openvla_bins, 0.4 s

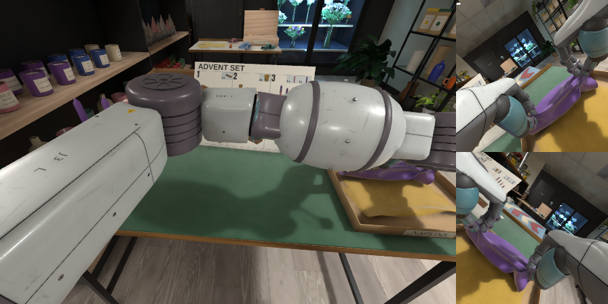R 571 32 552, 1 59 81, -11 -80 59, 0, tips 21 53 151, 29 68 154, 6 65 152. L 389 31 560, 1 60 80, -24 78 -58, 0, tips 22 -52 151, 30 -70 154, 7 -67 152. Base. Head 4 37. Camera 444, 0 -80 -60

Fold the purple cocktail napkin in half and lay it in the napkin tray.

127 146 122 133 129 128 1 128 128 128 128 128 128 128 128 128 127 145 122 133 128 128 0 128 128 128 128 128 128 128 128 128 128 128 128 128 128
